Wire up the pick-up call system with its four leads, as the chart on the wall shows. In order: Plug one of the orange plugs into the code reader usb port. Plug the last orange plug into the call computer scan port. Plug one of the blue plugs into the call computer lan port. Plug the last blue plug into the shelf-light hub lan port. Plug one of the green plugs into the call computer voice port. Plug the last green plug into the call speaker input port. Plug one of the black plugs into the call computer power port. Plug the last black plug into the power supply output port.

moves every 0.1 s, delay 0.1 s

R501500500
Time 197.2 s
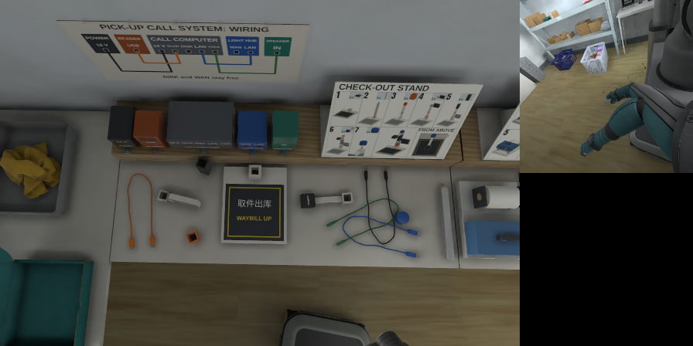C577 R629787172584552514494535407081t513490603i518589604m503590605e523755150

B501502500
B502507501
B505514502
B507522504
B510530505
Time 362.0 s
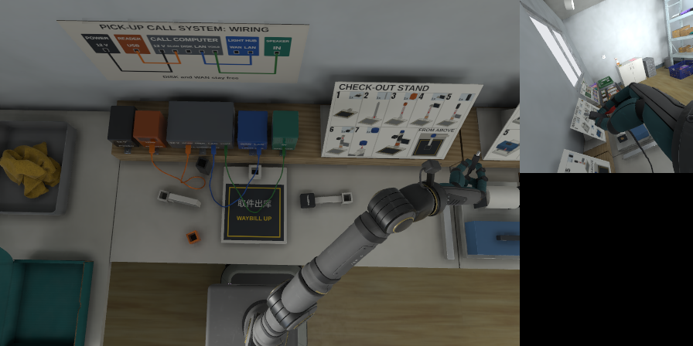C577 R608674291550536578584500446001t513529604i515547605m505538553e522710223

Ri500494498
Rt501507498i501494498
hold
hold
hold
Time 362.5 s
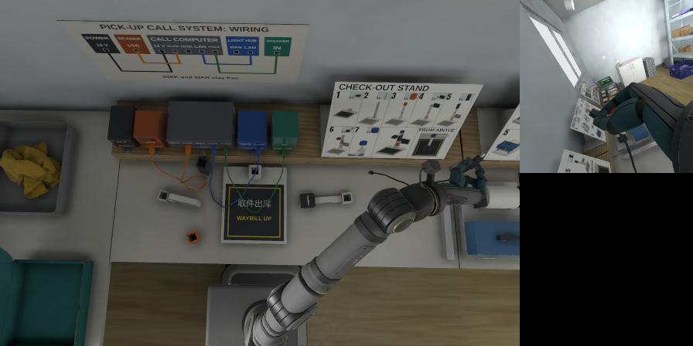C577 R608674291551536578584500446002t515528604i513547605m505538553e522710223

hold
hold
Rt499507498m500500501
hold
hold
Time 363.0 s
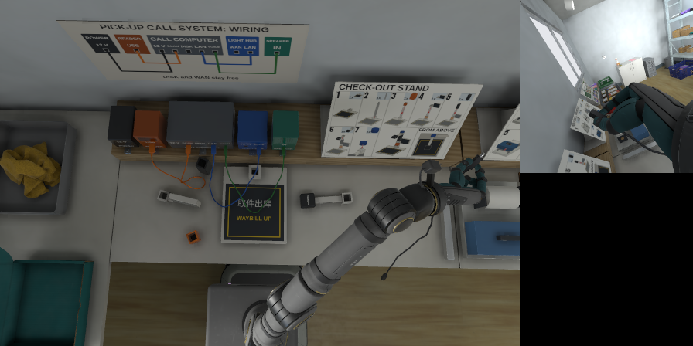C577 R608674291551536578584500446002t515528604i513548605m505538553e522710223

hold
hold
hold
hold
hold
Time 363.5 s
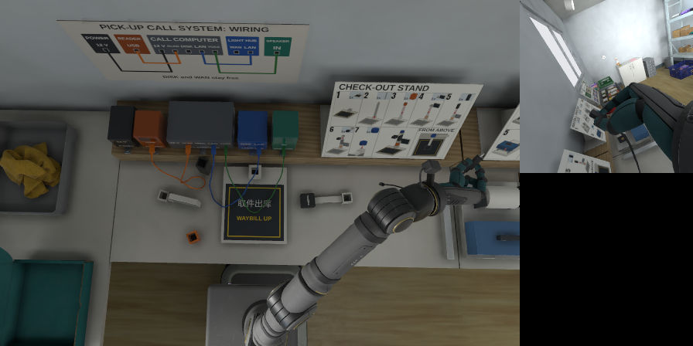C577 R608674291551536578584500446002t514528604i513548605m505538554e522710223

hold
hold
hold
hold
hold
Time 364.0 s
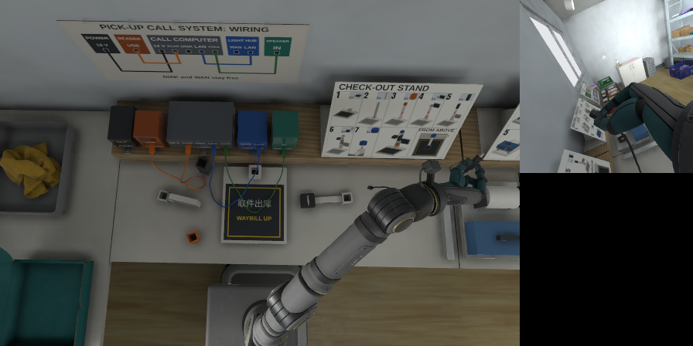C577 R608674291551536578584500446002t514528604i513548605m505538554e522710223

hold
hold
hold
hold
hold
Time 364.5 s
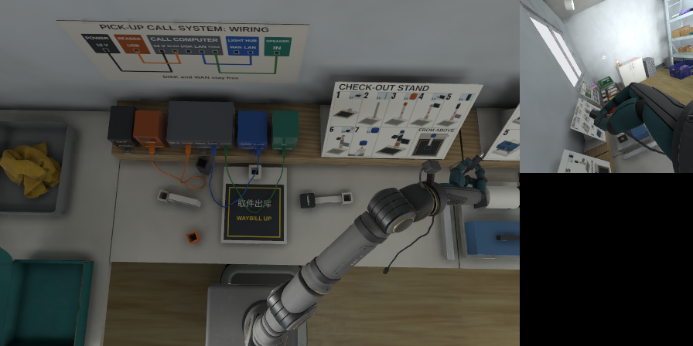C577 R608674291551536578584500446002t514528604i513548605m505538554e522710223

hold
hold
hold
Rt499506499i501493498
hold
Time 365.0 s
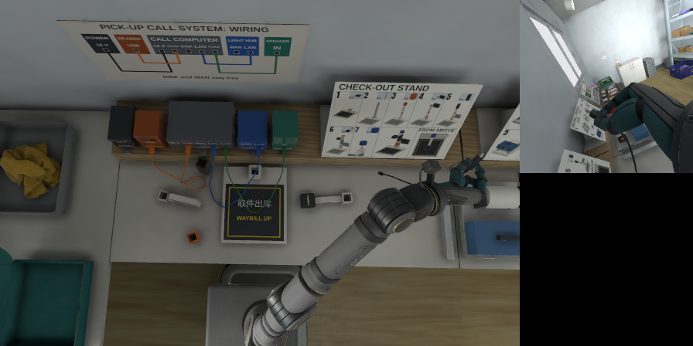C577 R608674291551536578584500446002t514528604i513548605m505538554e522710223

hold
hold
hold
hold
hold
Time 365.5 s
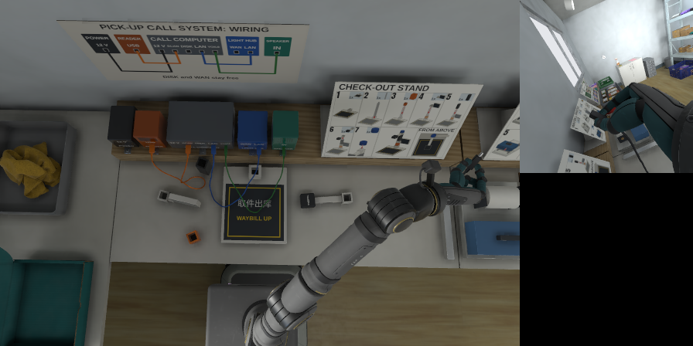C577 R608674291551536578584500446002t513528605i513547605m505538554e522710223

hold
hold
hold
hold
hold
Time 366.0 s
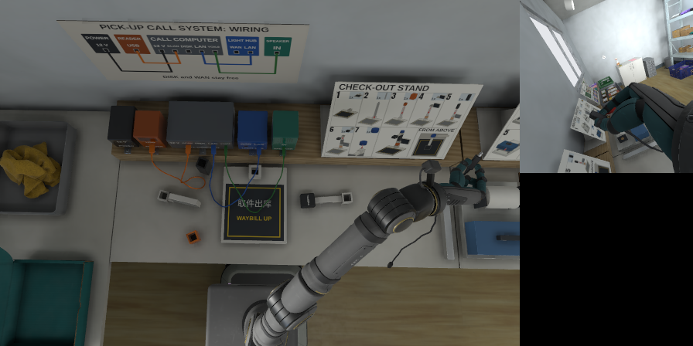C577 R608674291551536578584500446002t513528605i513547605m505538554e522710223

hold
hold
Rt501507498
hold
hold
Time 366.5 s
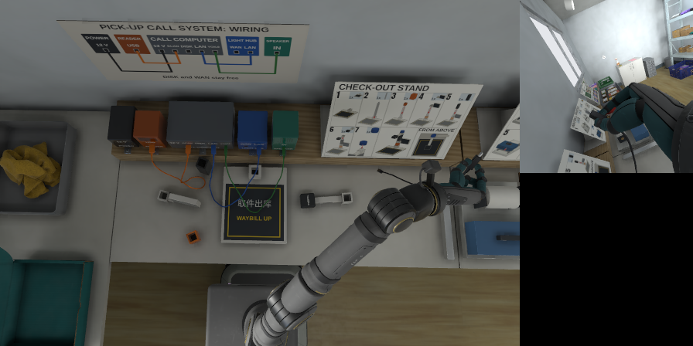C577 R608674291551536578584500446002t513528605i513547605m505538554e522710223

hold
hold
hold
hold
hold
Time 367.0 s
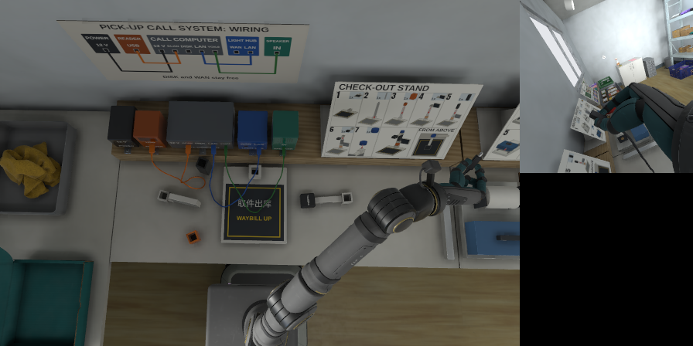C577 R608674291551536578584500446002t513528604i513548606m505538554e522710223

hold
hold
hold
hold
hold
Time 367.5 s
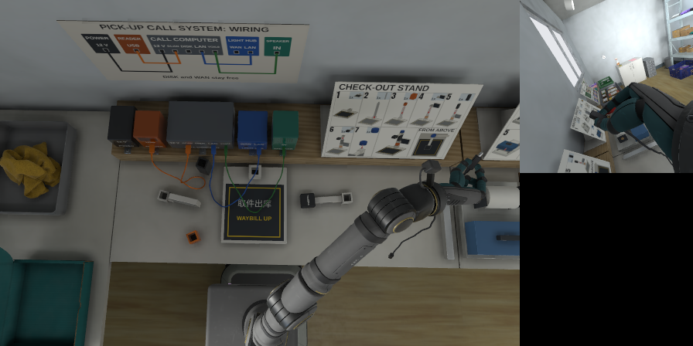C577 R608674291551536578584500446002t513528604i513548606m505538554e522710223

hold
hold
hold
hold
hold
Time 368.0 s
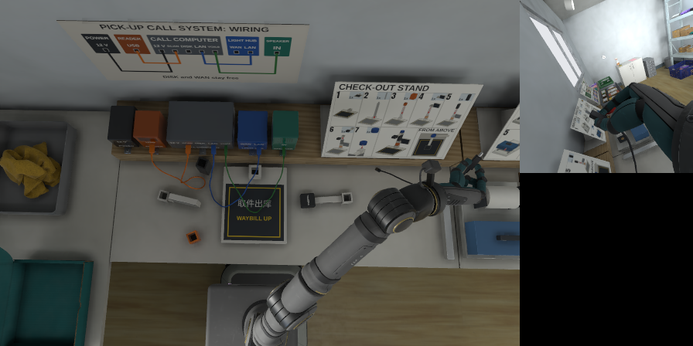C577 R608674291551536578584500446002t513528604i513548606m505538554e522710223

hold
hold
hold
hold
hold
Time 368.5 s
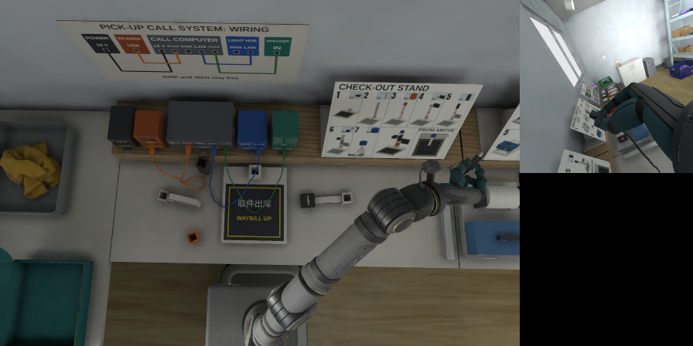C577 R608674291551536578584500446002t513528604i513548606m505538554e522710223

hold
hold
hold
hold
hold
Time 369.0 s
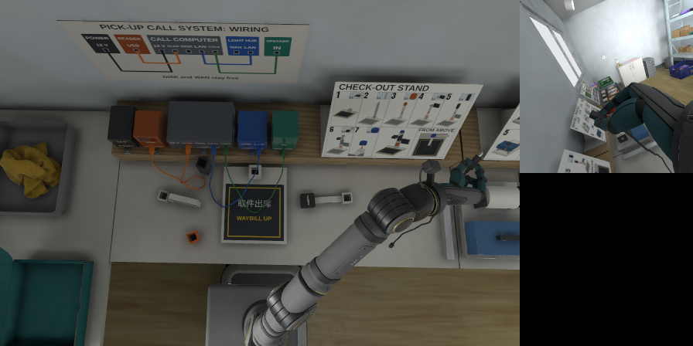C577 R608674291551536578584500446002t513528604i513548606m505538554e522710223

hold
hold
hold
hold
hold
